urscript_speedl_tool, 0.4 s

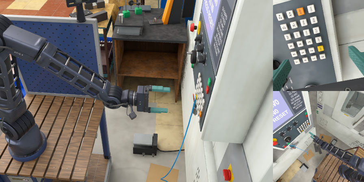R 124 740 755, 100 0 -9, 0 100 0, 110. Camera 2042, 0 67 74, 100 0 0

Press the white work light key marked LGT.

halt
